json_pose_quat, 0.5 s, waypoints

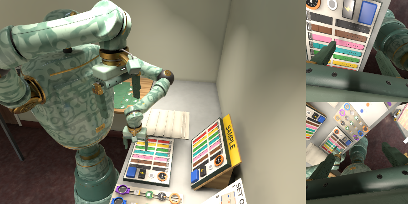R 463 -158 583, 3 0 -100, -10 -99 -1, 110. L 312 68 130, 1 0 -100, -91 -41 0, 94. Base. Camera 790 -491 885, -46 70 -55, 83 55 -1
{"right": {"position": [0.463, -0.158, 0.583], "rotation": [0.002, -0.999, 0.052, -0.016], "gripper": 0.110}, "left": {"position": [0.312, 0.068, 0.130], "rotation": [0.001, -0.840, 0.543, -0.003], "gripper": 0.094}, "base": [0.000, 0.000, 0.000]}

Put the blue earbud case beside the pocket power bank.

{"left": {"position": [0.288, 0.159, 0.168], "rotation": [0.003, -0.839, 0.544, 0.001], "gripper": 0.110}}
